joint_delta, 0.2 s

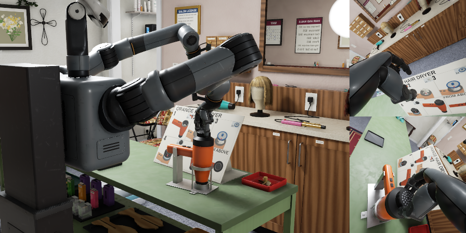R joints 110 72 -107 119 105 -32 4, 541 -73 1051, 1 -1 -100, 52 85 0, 45, tips 17 16 123, 26 77 124, 6 78 124, -13 42 57. L joints 105 39 -74 49 -104 80 -135, 711 64 1219, 0 0 -100, -98 -21 0, 23, tips 17 -19 123, 26 -74 125, 6 -44 75, -13 -40 67. Torso joints 659. Base. Camera -611 -954 1373, 73 66 -18, 67 -75 0

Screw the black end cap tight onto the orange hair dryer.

R564495402553265523856485t504534491i499483496m500483495r500501499 L499498500498499499500501t500500500i500500500m500500500r500500499 B500500500
